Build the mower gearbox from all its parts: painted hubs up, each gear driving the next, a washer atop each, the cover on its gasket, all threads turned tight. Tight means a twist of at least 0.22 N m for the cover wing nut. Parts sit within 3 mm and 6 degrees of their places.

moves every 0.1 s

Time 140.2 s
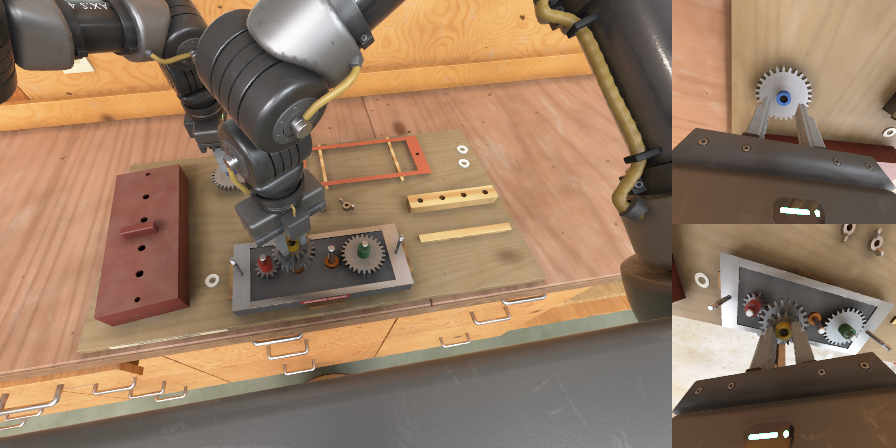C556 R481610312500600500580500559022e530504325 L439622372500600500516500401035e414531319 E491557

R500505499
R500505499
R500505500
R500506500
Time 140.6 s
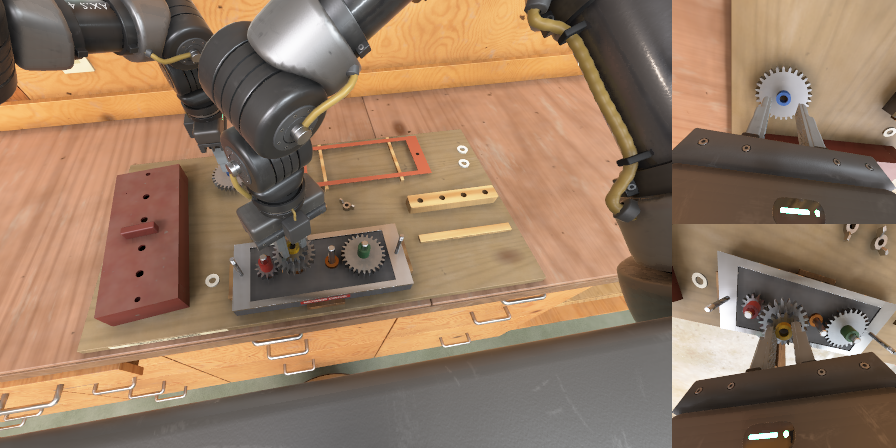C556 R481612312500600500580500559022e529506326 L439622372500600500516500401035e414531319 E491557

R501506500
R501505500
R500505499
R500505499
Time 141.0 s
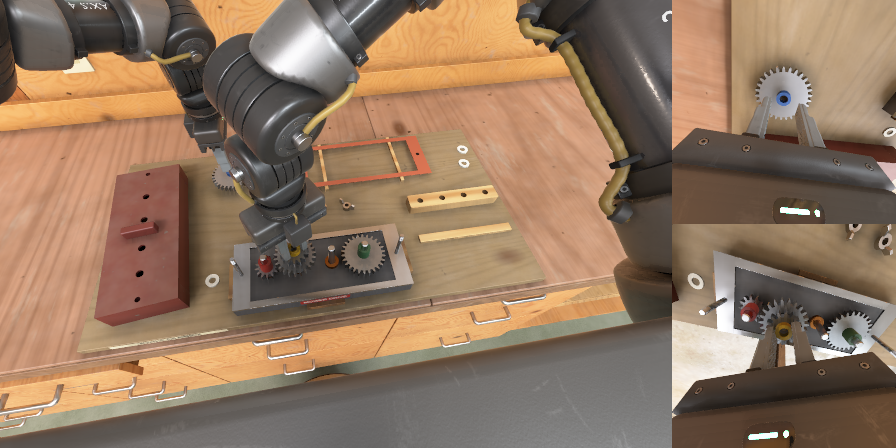C556 R481614312500600500580500559022e528508326 L439622372500600500516500401035e414531319 E491557

R500505499
R500505500
R500506500
R500506500
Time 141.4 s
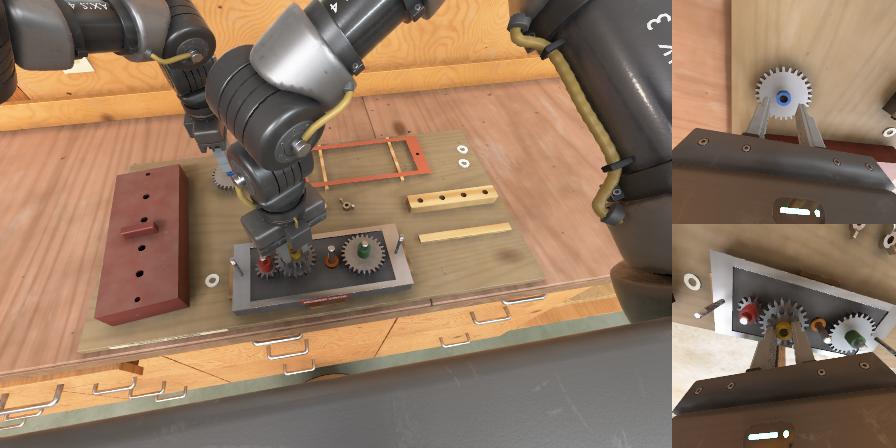C556 R481617312500600500580500559022e528510327 L439622372500600500516500401035e414531319 E491557

R500505499
R500505499
R500505499
R501506500
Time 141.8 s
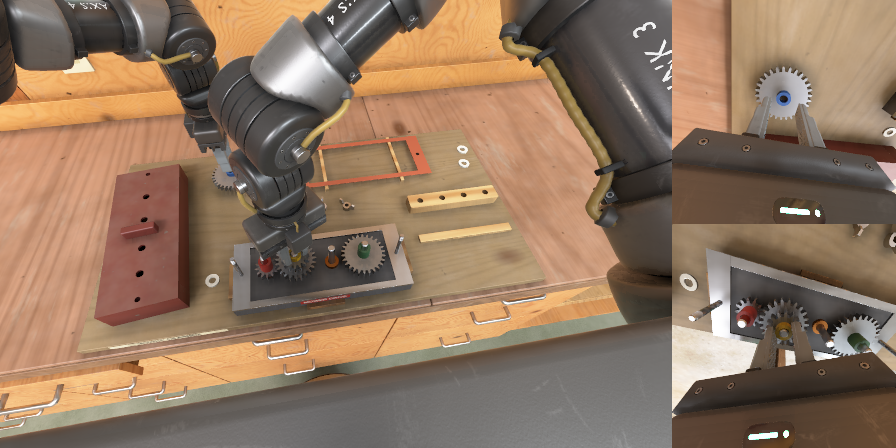C556 R481619312500600500580500559022e527511328 L439622372500600500516500401035e414531319 E491557

R501506500
R500507500
R499499500
R499496501500500500500
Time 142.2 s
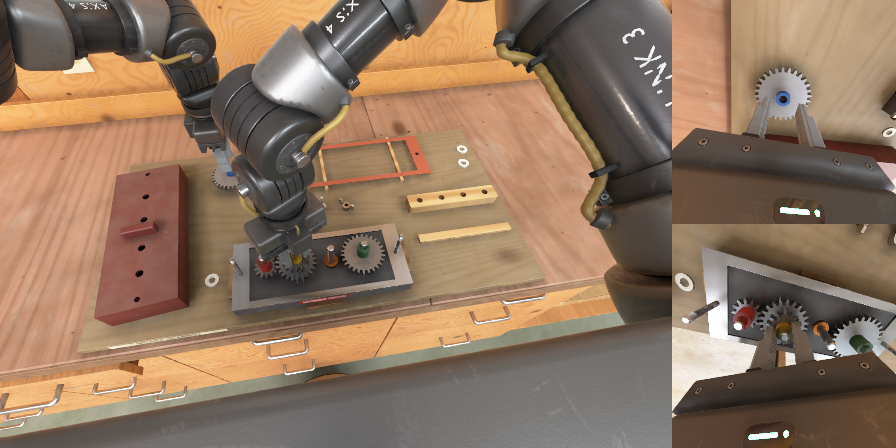C556 R481620312500600500580500560022e526512328 L439622372500600500516500401035e414531319 E491557

hold
hold
hold
hold
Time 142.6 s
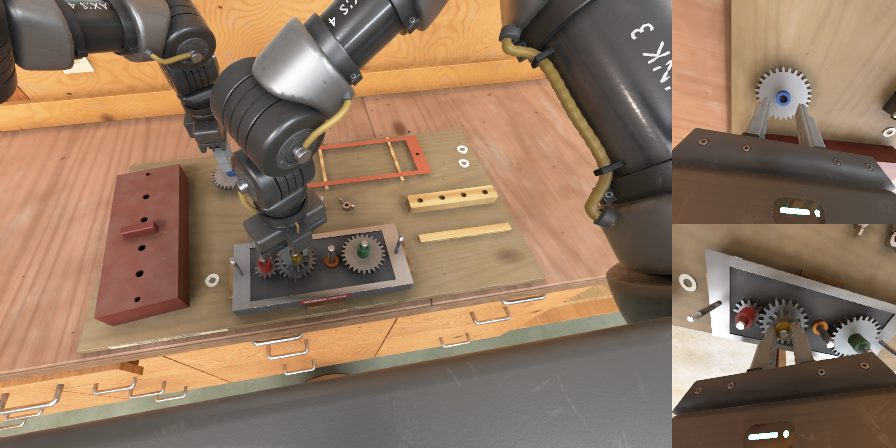C556 R481619312500600500580500559021e527512328 L439622372500600500516500401035e414531319 E491557

hold
R500499499
R500498499500499500500
R500498499500496500500
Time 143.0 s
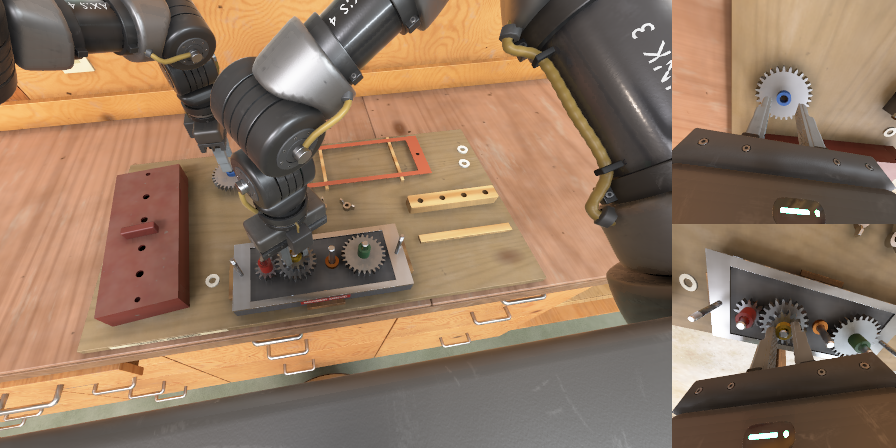C556 R481619312500600500580500560021e527512328 L439622372500600500516500401035e414531319 E491557

R500498500500493500500
R500499500500491500500
R500500500500491500500
R500500499500494500500
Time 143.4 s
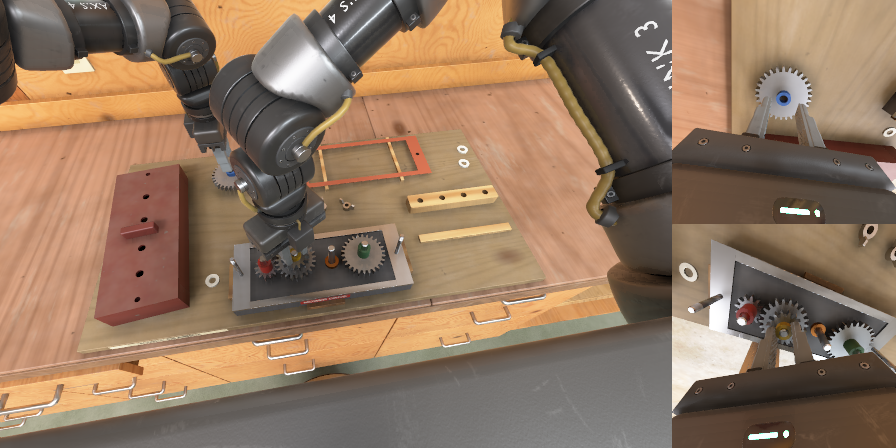C556 R481619312500600500573500568021e527511328 L439622372500600500516500401035e414531319 E491557

hold
hold
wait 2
R500501500
R501503500
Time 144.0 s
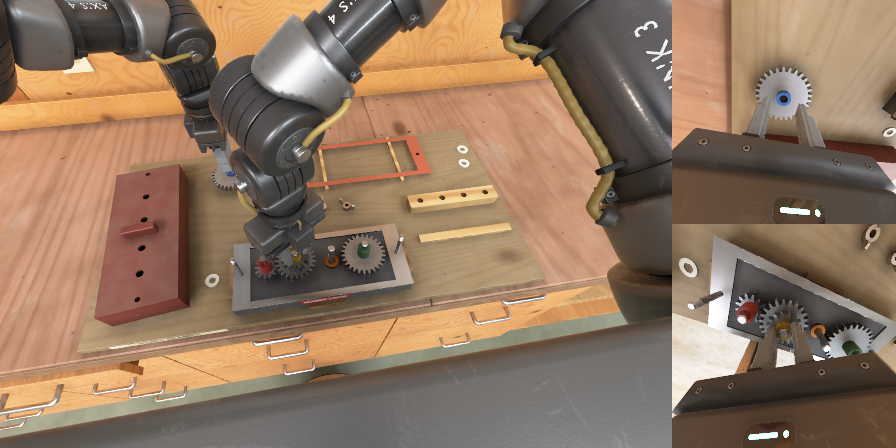C556 R481619312500600500572500570021e527511328 L439622372500600500516500401035e414531319 E491557

R501505500
R500506500
R499507501
R499499500
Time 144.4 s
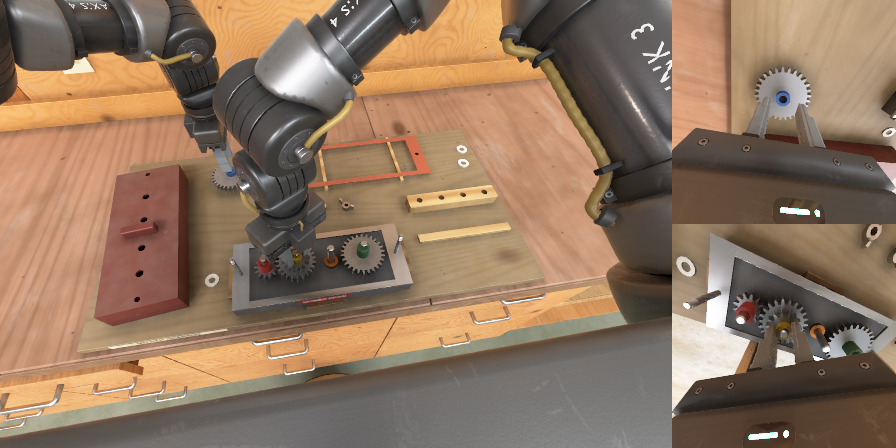C556 R481619312500600499572501570021e527512328 L439622372500600501516501401035e414531319 E491557

R498498500
hold
hold
hold
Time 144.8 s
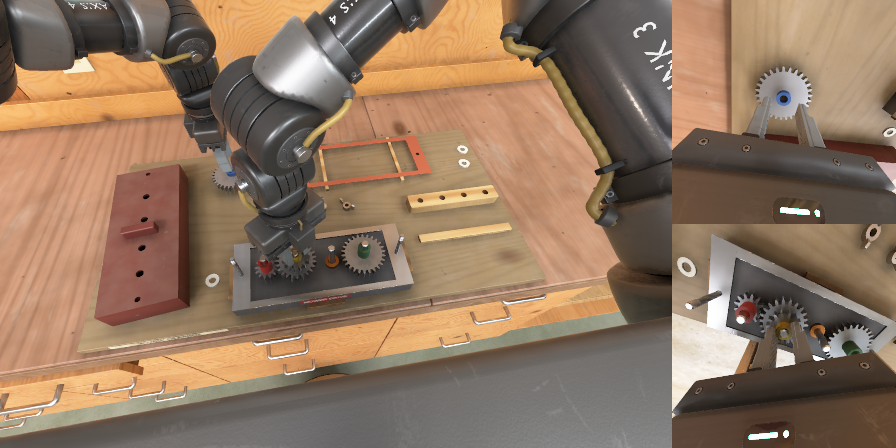C556 R481619312500600499572500570021e527511328 L439622372500600500516500401035e414531319 E491557

hold
R499499500
R499498500501499500500
R499498500501498500500
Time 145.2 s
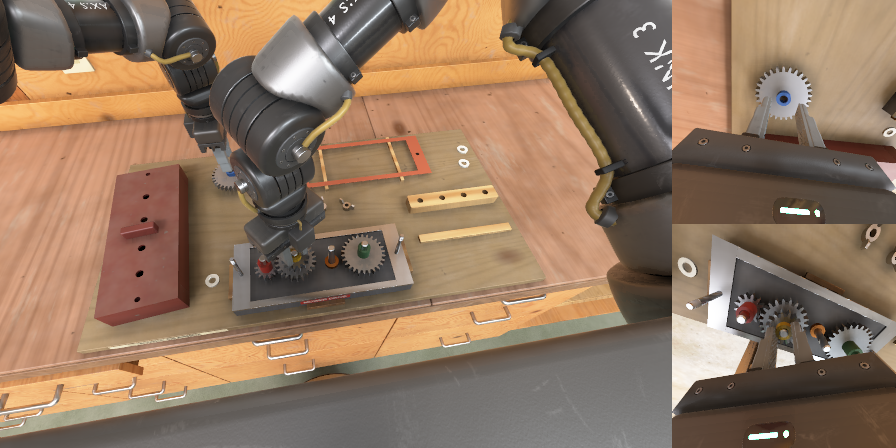C556 R481619312500600500572500570021e527511327 L439622372500600500516500401035e414531319 E491557

R500499500500496501500
R500499500500495501500
R501499500500496500500
R500499500500497500500
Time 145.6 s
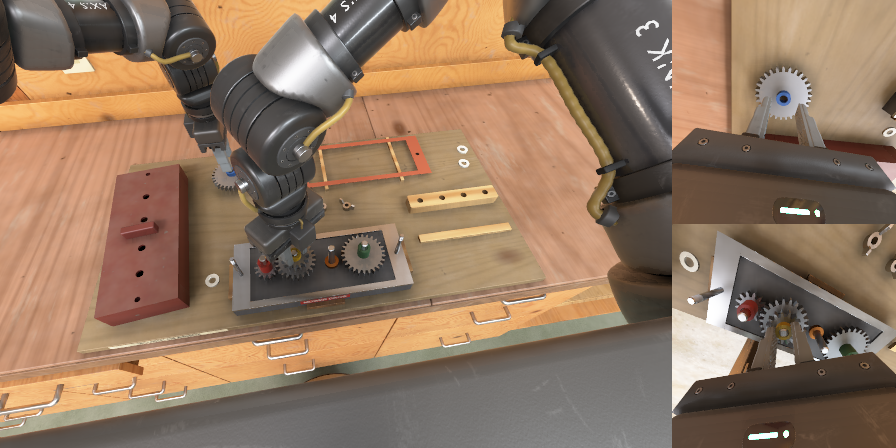C556 R481618312500600500567500574021e527511327 L439622372500600500516500401035e414531319 E491557

hold
R500500499
hold
hold
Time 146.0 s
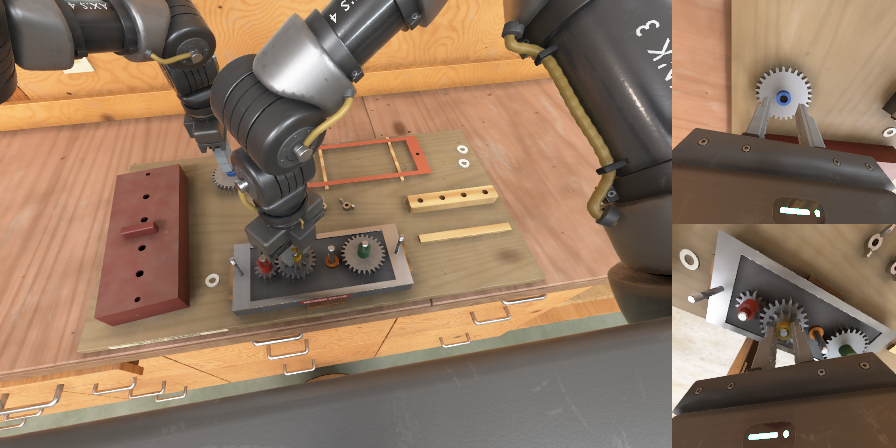C556 R481618312500600500567500575021e527511328 L439622372500600500516500401035e414531319 E491557

hold
R500500500
R500502500
R500504500
R500505499
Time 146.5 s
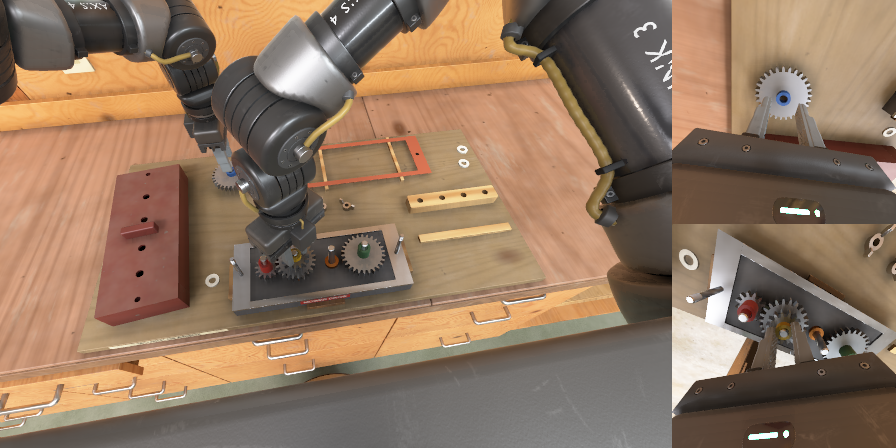C556 R481619312499600500567501575021e527511328 L439622372500600500516500401035e414531319 E491557

R500507500
R500500500
hold
R499499500
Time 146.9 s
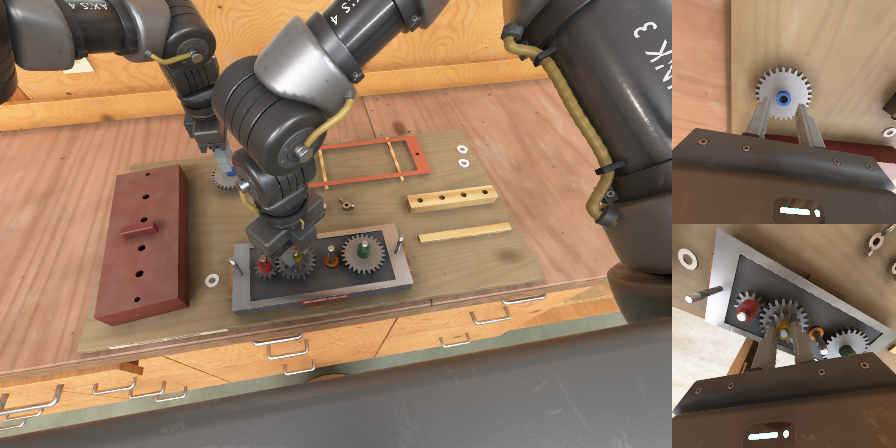C556 R481619312500600499566501575021e528511328 L439622372500600500516500401035e414531319 E491557

hold
hold
hold
R499499500
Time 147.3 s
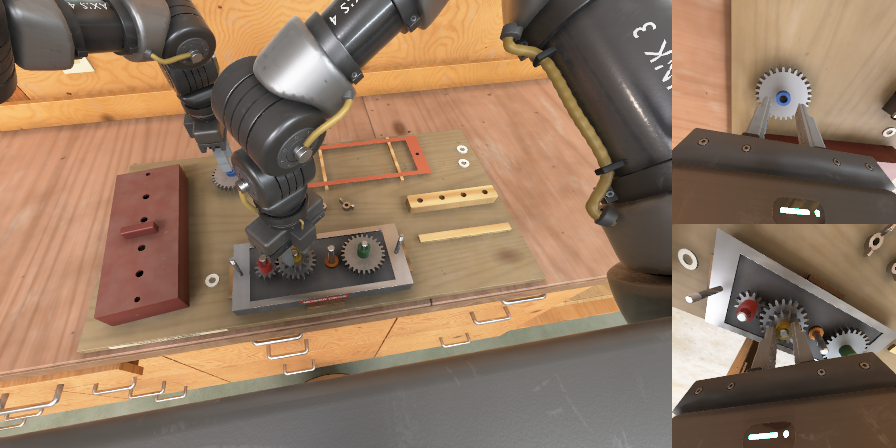C556 R481619312500600500567500575021e527511328 L439622372500600500516500401035e414531319 E491557

R499498500
R500497500501496500500
R500498500501493500500
R500499499500491500500
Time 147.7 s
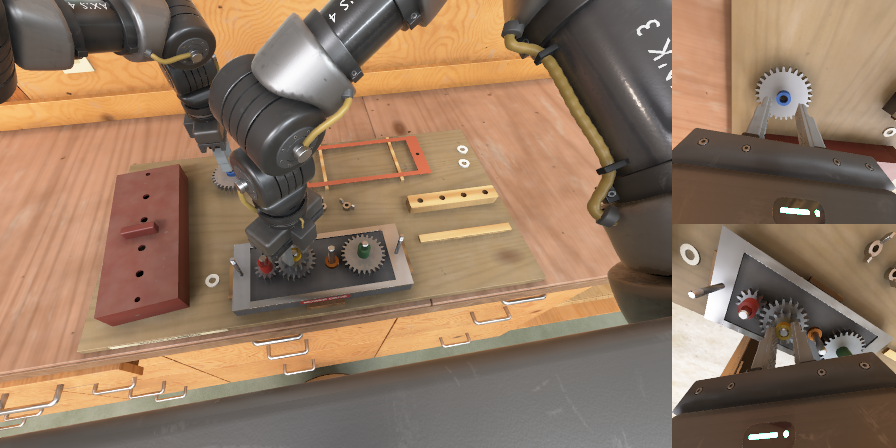C556 R481618312500600500562500579021e527511327 L439622372500600500516500401035e414531319 E491557

R500500499500491500500
R500500500500494500500
hold
hold
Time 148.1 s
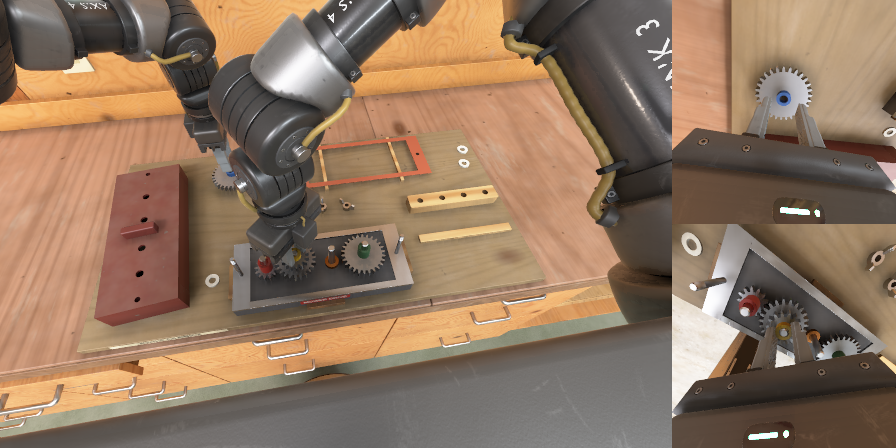C556 R481618312500600500556500583021e527511327 L439622372500600500516500401035e414531319 E491557

hold
R500501499
R500503499
R501504500
R501505500
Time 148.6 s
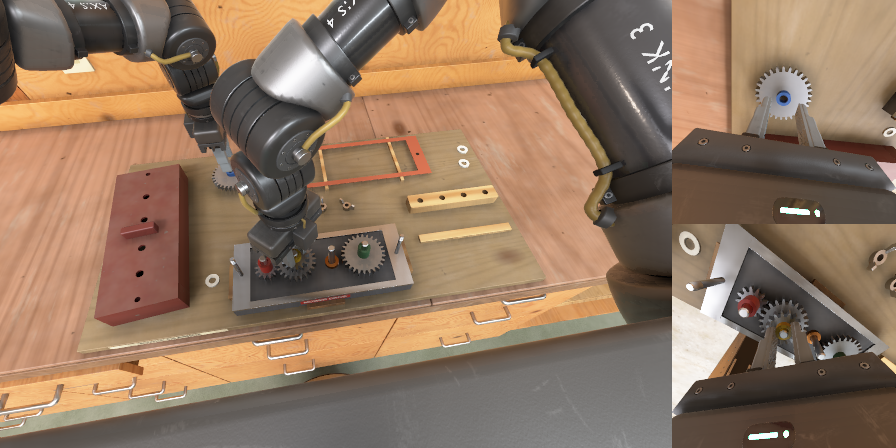C556 R481620312500600500556500583021e527511327 L439622372500600500516500401035e414531319 E491557

R500505500
R500505499
R500504500
R500504500
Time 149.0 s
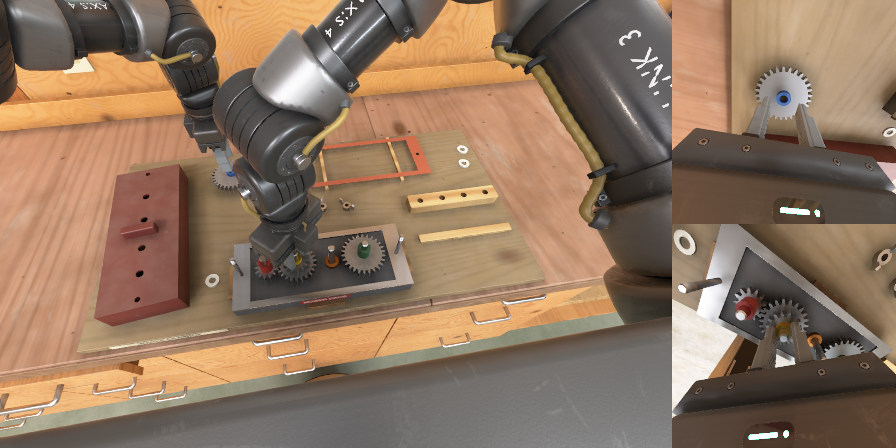C556 R481622312500600500556500583021e526513328 L439622372500600500516500401035e414531319 E491557

R500504500
hold
R500500500
hold
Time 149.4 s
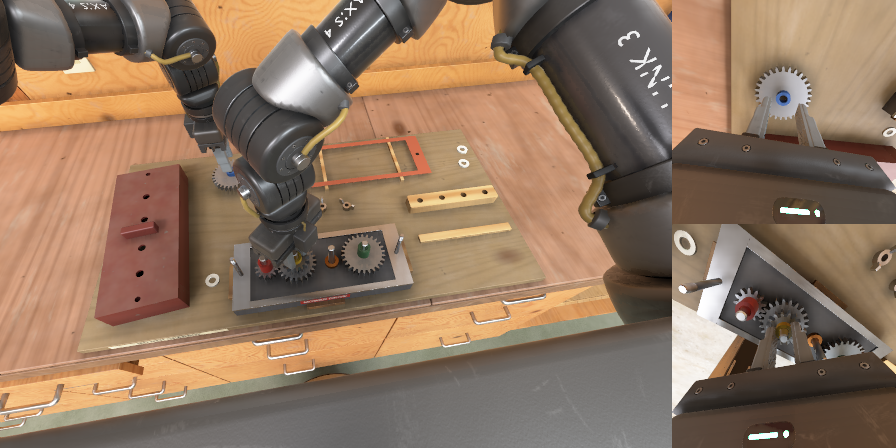C556 R481622312500600500556500583021e526513328 L439622372500600500516500401035e414531319 E491557

hold
hold
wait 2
L500504500
R501500499 L500509500
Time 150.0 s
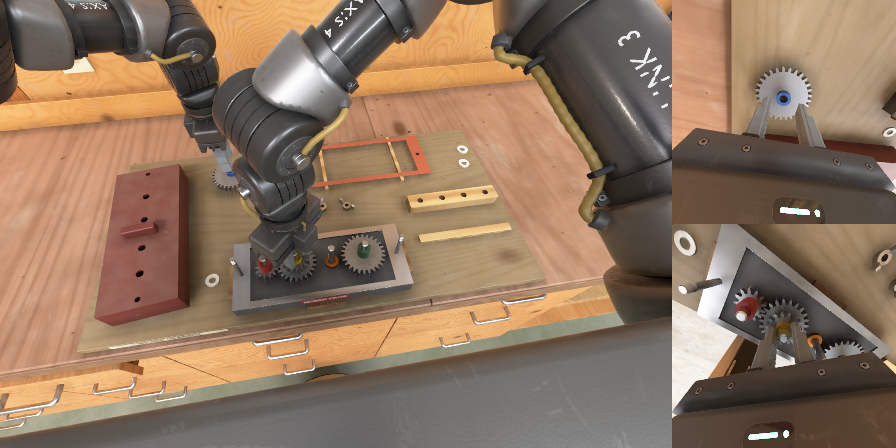C556 R481622312500600500556500583021e526513328 L439623372500600500516500401035e414531319 E491557

L499515499
L499518500
R500500500 L500516500
L500512500
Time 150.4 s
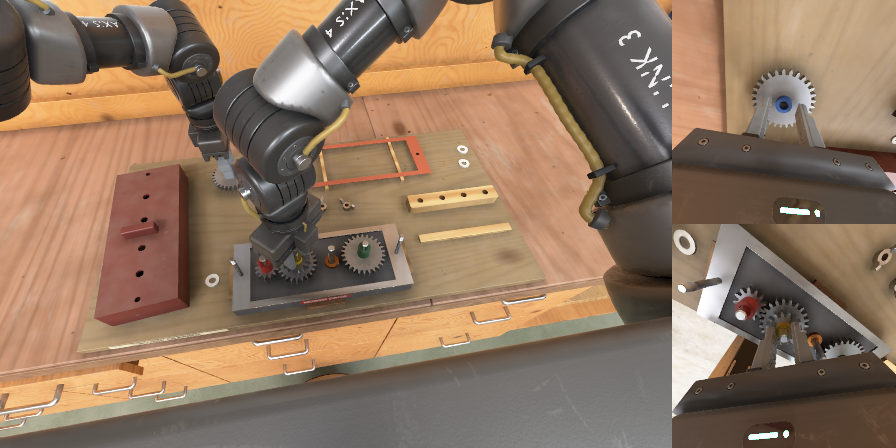C556 R481622312500600500556500583021e526513328 L439629372500600500516500401035e414535320 E491557

L500506499
L500503499
hold
R500501499500500500514 L500501500500500500465
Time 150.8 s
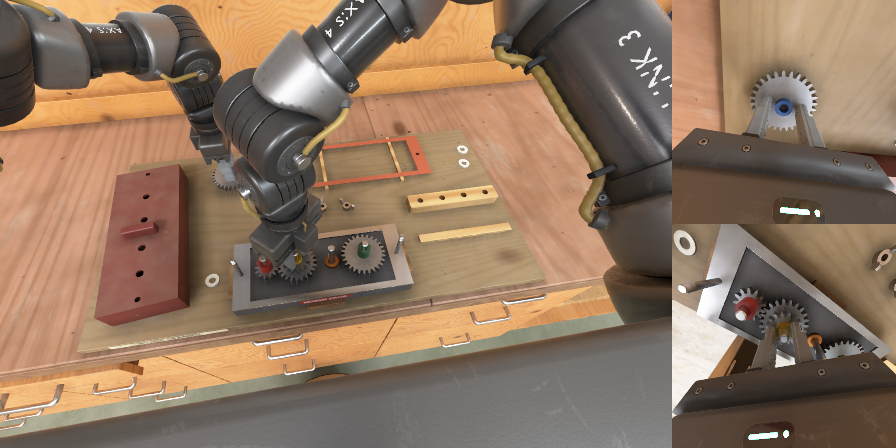C556 R481622312500600500556500583021e526513328 L439630372500600500516500401035e414536320 E491557

hold
hold
hold
hold
hold
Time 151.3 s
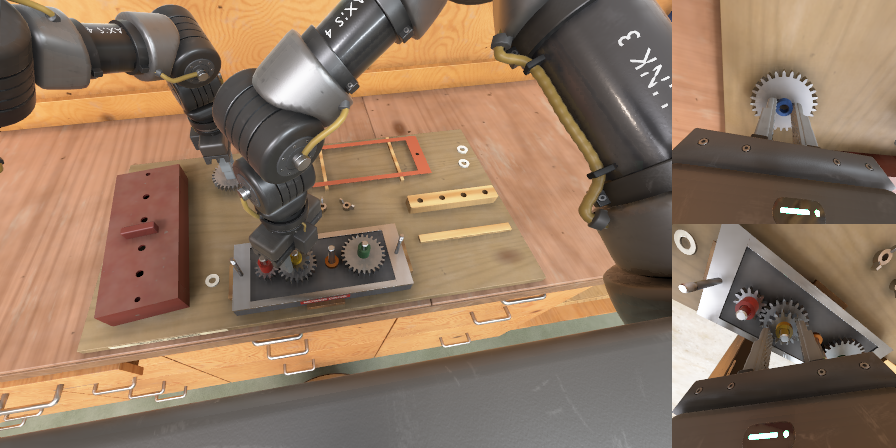C556 R481622312500600500556500583035e526513328 L439630372500600500516500401022e414536320 E491557

R500495500
R501487500500500500503
R502475501
R506468504
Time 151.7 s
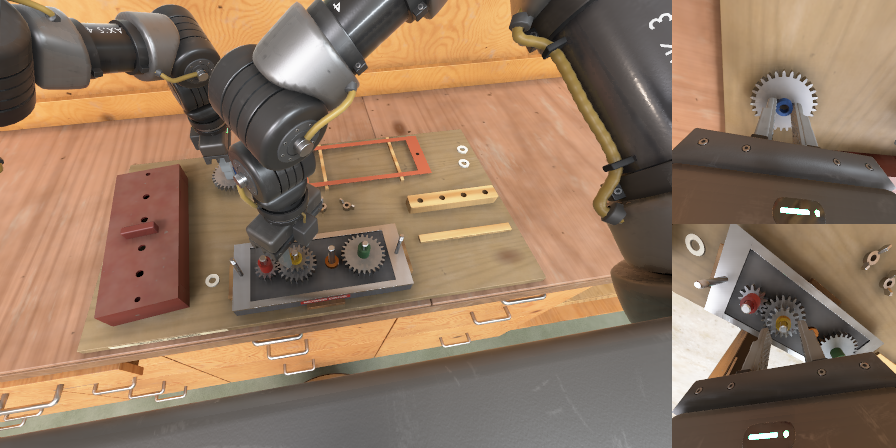C556 R481614312500600500556500583038e528509327 L439630372500600500516500401022e414536320 E491557

R520477515
R535493526 L500500499
R545504533e546496511 L501495500
R547506534 L504488499
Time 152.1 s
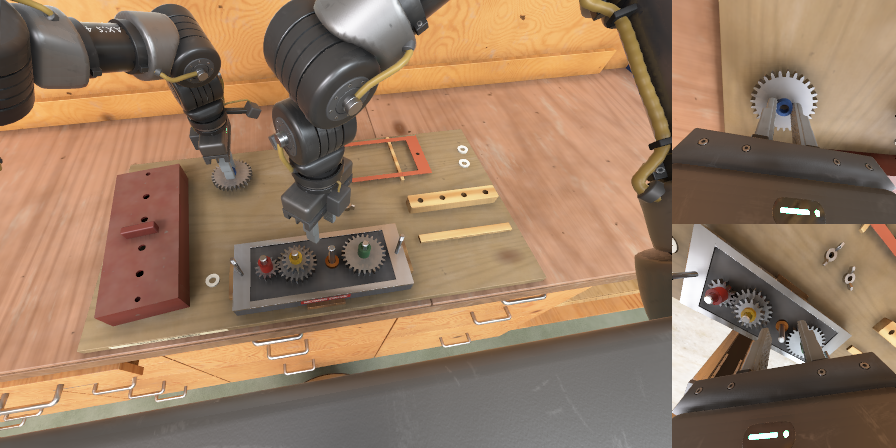C556 R495611323500600500556500583038e542505329 L439629372500600500516500401021e414536320 E491557

R547506534 L509476492
R545506531 L516469483
R544506531 L526467474
R545505532 L533473467
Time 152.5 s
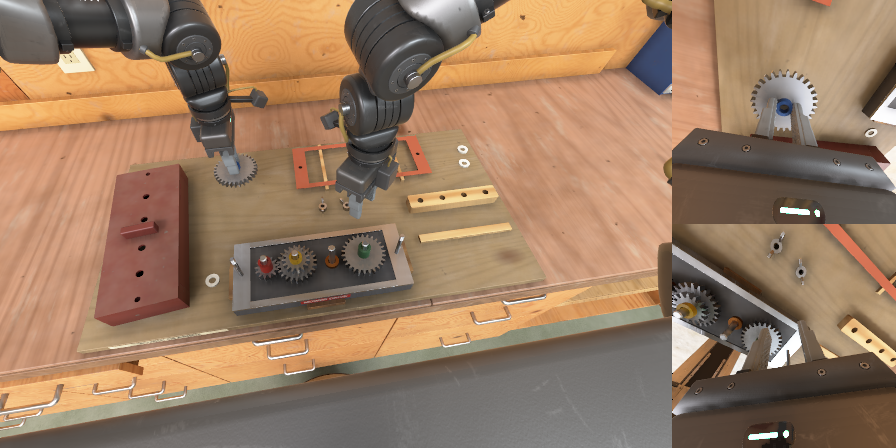C556 R513613336500600500556500583038e561507333 L447618365500600501516501401021e413528318 E491557

R546506534e547511503 L537480464
R546506534e549517503 L539486462
R545507534e547520502 L540488462
R545506533e543519499 L539490461
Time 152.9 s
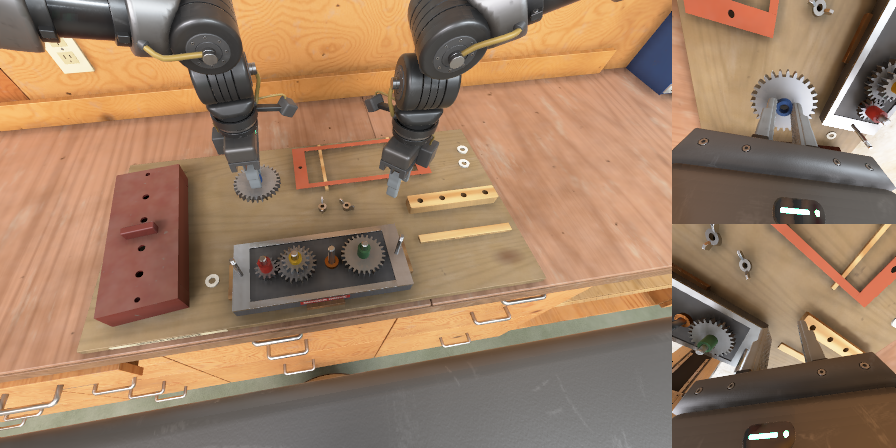C556 R532615350500600499556501583038e580513334 L462613349500600501516501401021e414522316 E491557

R545506532e539518497 L539490460
R545505532e535519496 L539490460
R544506532e531517495 L539490462
R545506533 L539491461
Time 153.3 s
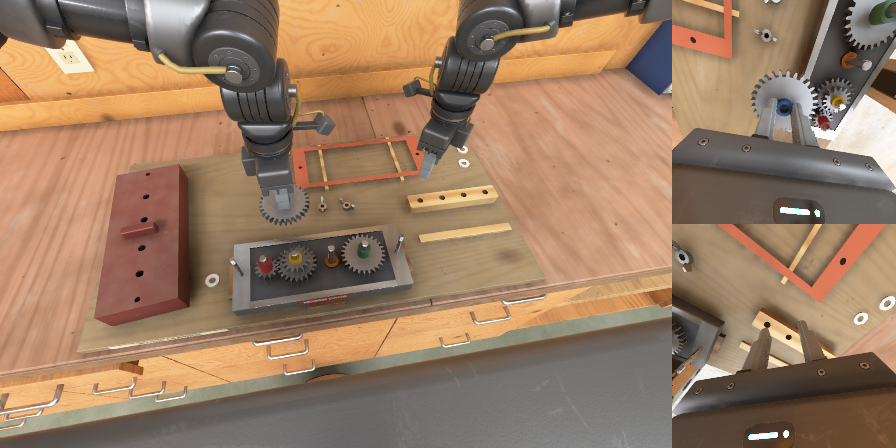C556 R550617363500600499556501583038e595521333 L477609334500600501516501401021e421519317 E491557

R545507533 L540491461
R544507533e518513496 L539490462
R543510532 L536491465
R543514531 L531493469
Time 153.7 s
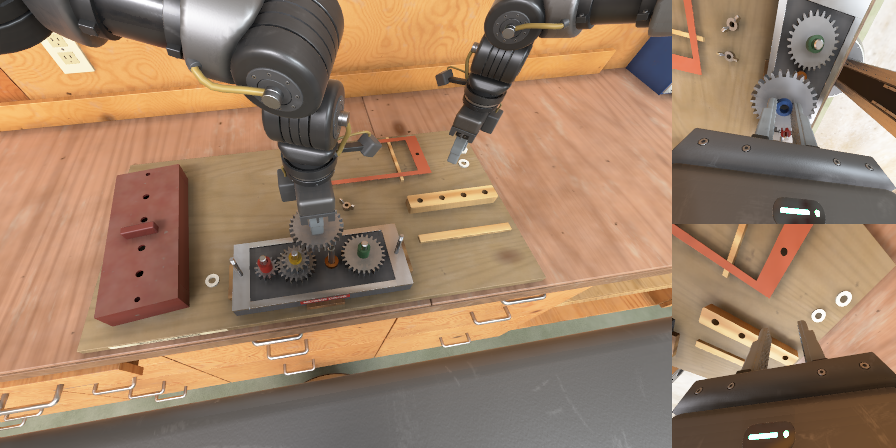C556 R568621376500600499556501583038e602527331 L492606319500600501516501401021e433517317 E491557

R537520528 L521499479
R529525523e502523504 L510503489
R516524513 L503504496
R506520506 L501503498
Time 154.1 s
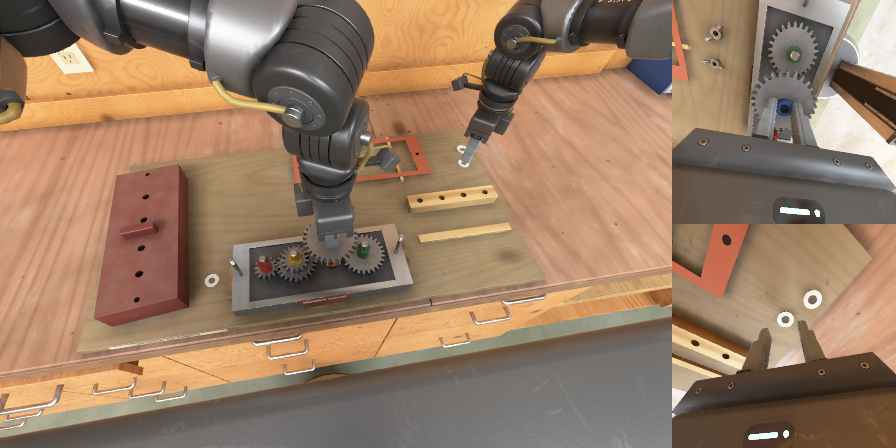C556 R578630384500600499556501583038e602536333 L497607315500600500516500401021e439517317 E491557

R500511501
hold
hold
hold
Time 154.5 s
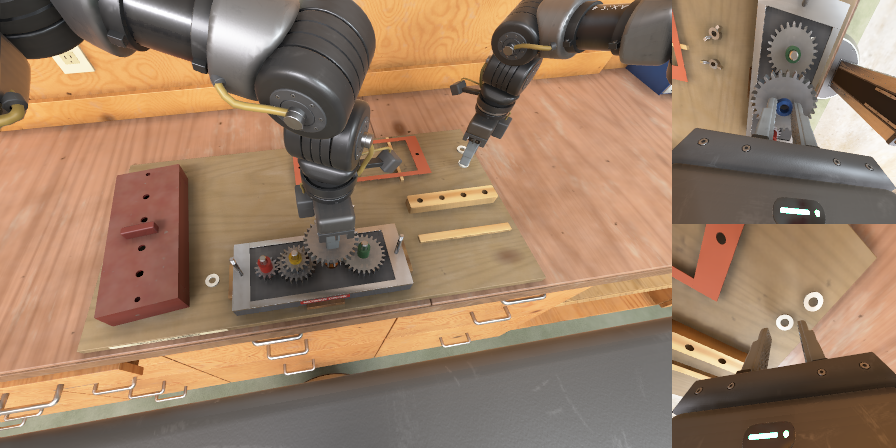C556 R578631384500600500556500583038e602537333 L497607315500600500516500401021e439518317 E491557

hold
hold
L500501500
L500503499
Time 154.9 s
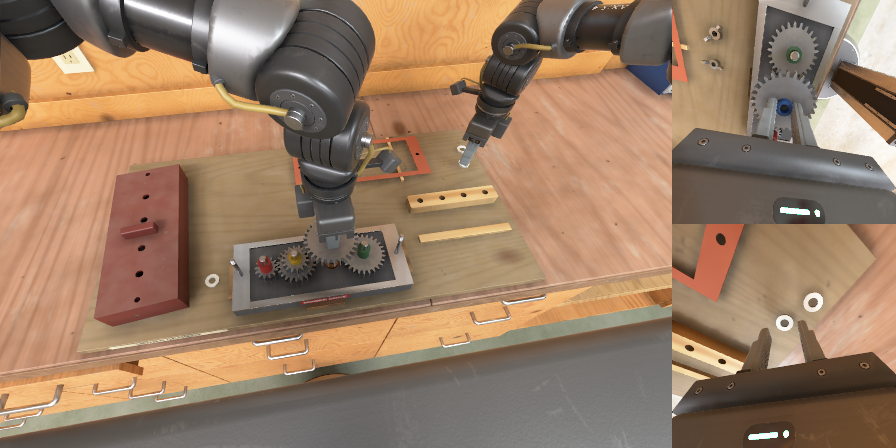C556 R578631384500600500556500583038e602537333 L497608315500600500516500401021e439518317 E491557

L500505499
L500505499
L500505500
L500505500
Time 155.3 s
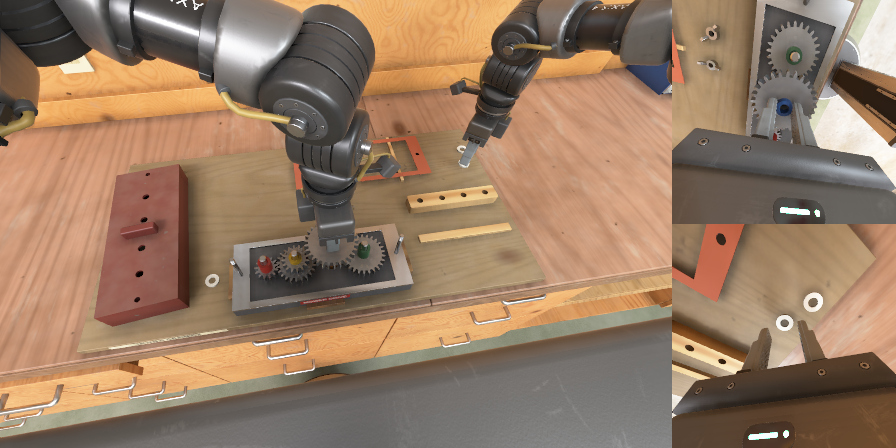C556 R578631384500600500556500583038e602537333 L497610315500600500516500401021e440520318 E491557

L499505500
L499505499
L500505499
L500505499
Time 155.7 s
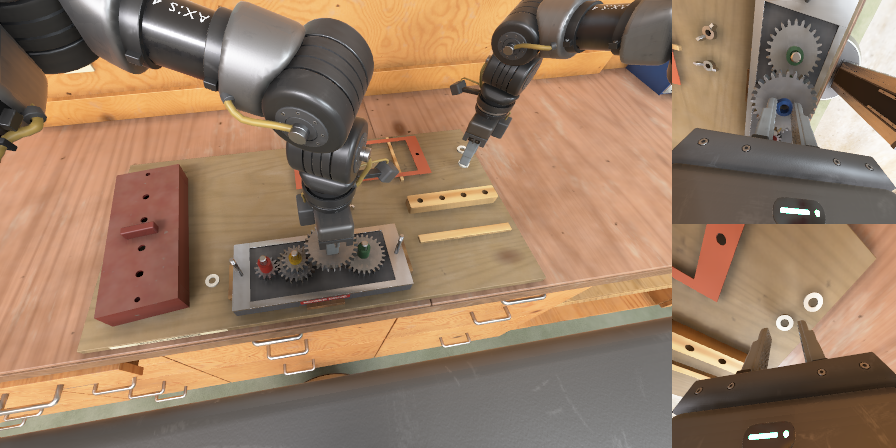C556 R578631384500600500556500583038e602537333 L497613315500600500516500401021e440521318 E491557

L500504500
L500504499
L500505499
L500505499
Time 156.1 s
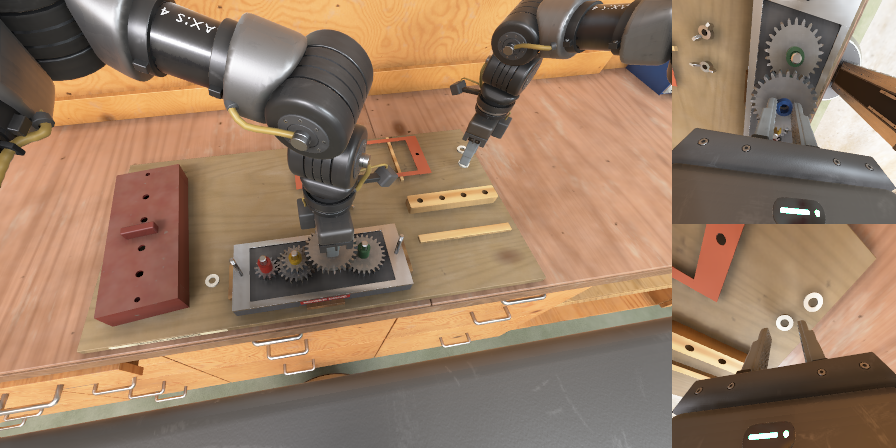C556 R578631384500600500556500583038e602537333 L497615315500600500516500401021e440523319 E491557

L500505500
L500505500
L500505499
L500505499
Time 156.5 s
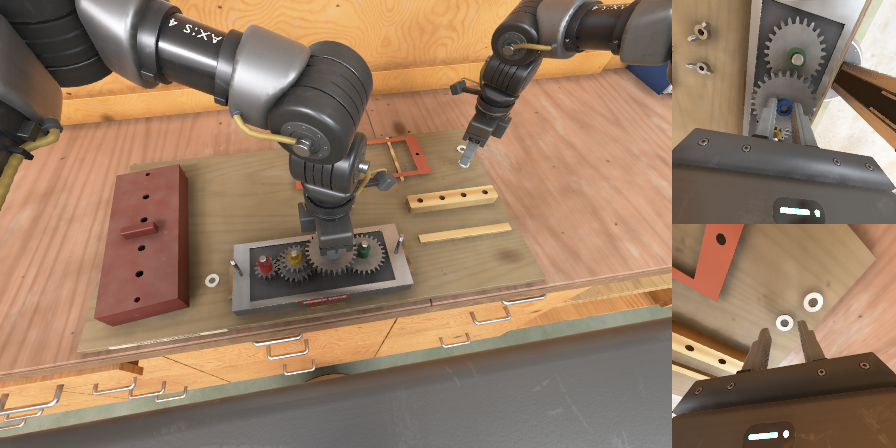C556 R578631384500600500556500583038e602537333 L497617315500600500516500401021e441525319 E491557

L500504499
L500504500
L500505500
L499505499
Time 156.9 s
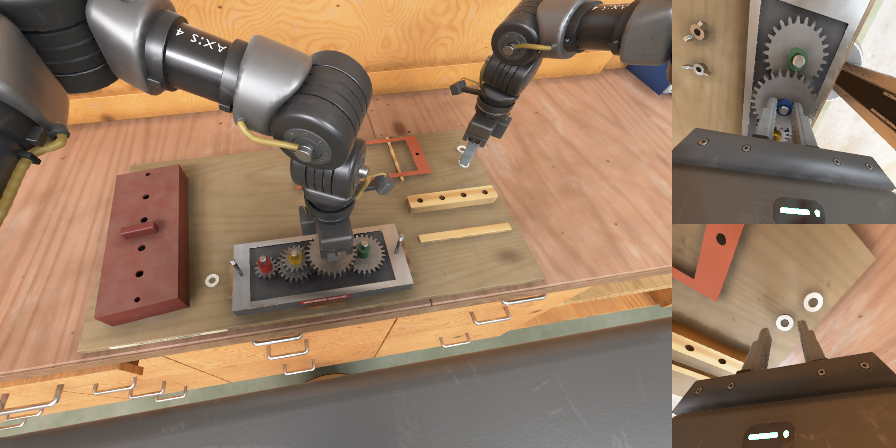C556 R578631384500600500556500583038e602537333 L497620315500600500516500401021e441527320 E491557

L499505499
L500505499
L500505500
L500504499
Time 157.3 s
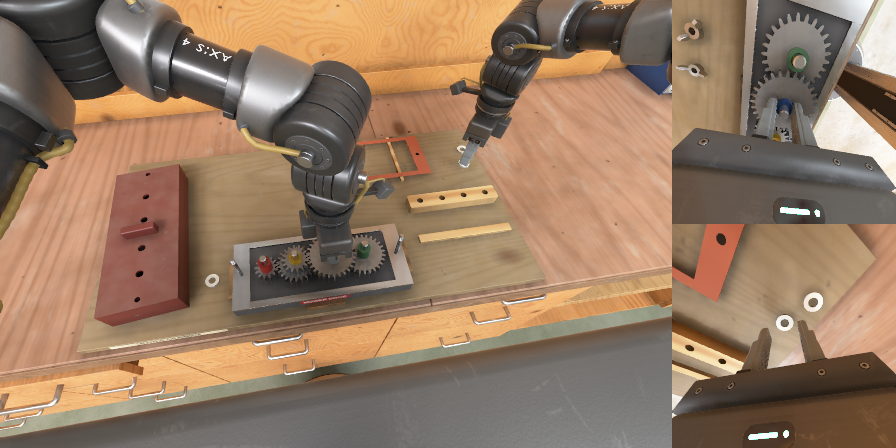C556 R578631384500600500556500583038e602537333 L497622315500600500516500401021e441529320 E491557

hold
L500503500
hold
L500499500
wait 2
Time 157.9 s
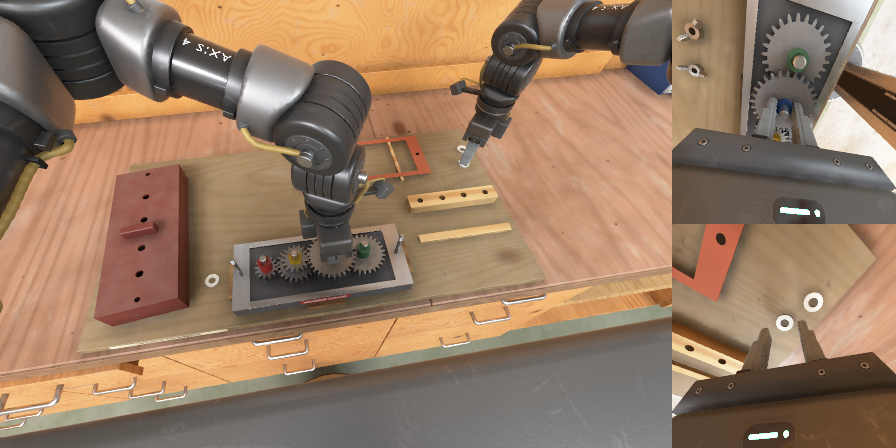C556 R578631384500600500556500583038e602537333 L497622315500600500516500401021e441529320 E491557

hold
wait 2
R500503500500502500500
R500505500500505500500
R499509501500508500500
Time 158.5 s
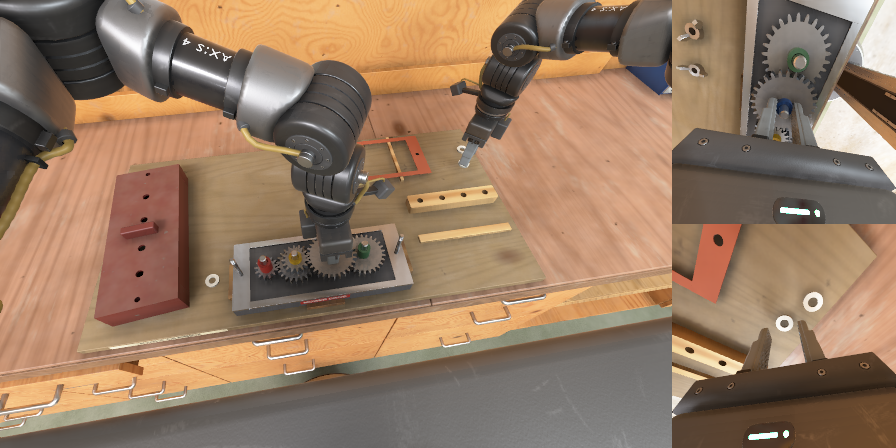C556 R578632384500600500559500581038e602538333 L497622315500600500516500401021e441529320 E491557

R499512501500510500500
R499513500500507500500
R500511500
R500506500
